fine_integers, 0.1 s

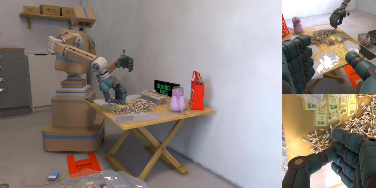R 461 -646 560, 36 24 -90, 72 54 43, 0, tips 0 3 171, 43 18 183, 14 18 183, -14 18 183, -43 18 183. L 469 7 742, 9 -97 -24, -100 -9 0, 75, tips 0 52 180, 43 -49 184, 14 -49 184, -14 -49 184, -43 -49 184. Camera 591 -1979 883, 2 98 -20, 100 -1 1
46070,-64558,55991,12966,25574,5682,0,0,282,17099,4273,1752,18335,1425,1752,18335,-1424,1754,18336,-4273,1750,18335,46945,695,74163,14632,-13328,11406,7506,0,5190,18030,4273,-4895,18354,1424,-4896,18354,-1424,-4895,18354,-4273,-4896,18354

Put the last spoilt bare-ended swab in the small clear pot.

49753,-61084,57239,11648,25827,5999,34,0,613,16890,4273,1503,18252,1424,1503,18252,-1424,1505,18253,-4273,1502,18252,46932,668,74169,14623,-13333,11415,7508,0,5142,18004,4273,-4939,18303,1424,-4917,18370,-1424,-4880,18308,-4273,-4872,18400
